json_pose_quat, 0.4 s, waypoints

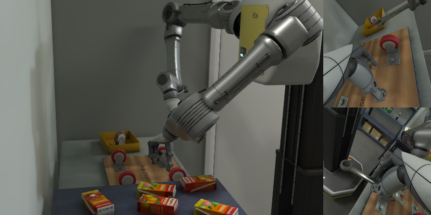R 273 -308 929, -7 2 -100, -13 99 3, 12, tips 16 37 134, 26 65 135, 6 65 135, -11 46 60. L 387 -167 852, 0 0 -100, -53 85 0, 47, tips 12 -7 133, 16 -94 135, 7 -47 80, -11 -44 71. Base. Camera 688 1297 1445, -19 -95 -24, -98 20 2
{"right": {"position": [0.273, -0.308, 0.929], "rotation": [0.036, 0.068, -0.997, -0.013], "gripper": 0.012, "thumb": [0.016, 0.037, 0.134], "index": [0.026, 0.065, 0.135], "middle": [0.006, 0.065, 0.135], "ring": [-0.011, 0.046, 0.060]}, "left": {"position": [0.387, -0.167, 0.852], "rotation": [0.002, 0.275, -0.962, -0.001], "gripper": 0.047, "thumb": [0.012, -0.007, 0.133], "index": [0.016, -0.094, 0.135], "middle": [0.007, -0.047, 0.080], "ring": [-0.011, -0.044, 0.071]}, "base": [0.000, 0.000, 0.000]}

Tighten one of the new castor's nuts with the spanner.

{"right": {"position": [0.248, -0.346, 0.856], "rotation": [0.040, 0.100, -0.994, -0.009], "gripper": 0.000, "thumb": [0.018, 0.065, 0.122], "index": [0.023, 0.050, 0.130], "middle": [0.006, 0.052, 0.129]}, "left": {"position": [0.388, -0.167, 0.851], "rotation": [0.001, 0.275, -0.962, 0.002], "thumb": [0.012, -0.008, 0.132], "middle": [0.007, -0.047, 0.079], "ring": [-0.011, -0.043, 0.071]}}
